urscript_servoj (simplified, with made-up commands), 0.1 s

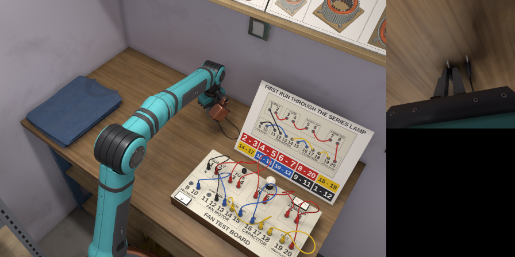R joints 26 17 90 -1 74 114, 737 -336 19, -1 -1 -100, 65 -76 0, 10. Camera -350 -359 1153, 66 6 -75, 9 -100 -1
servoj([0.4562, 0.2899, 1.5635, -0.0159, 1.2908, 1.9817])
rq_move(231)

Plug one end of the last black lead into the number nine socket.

servoj([0.4560, 0.2815, 1.4972, -0.0156, 1.3650, 1.9804])
rq_move(255)
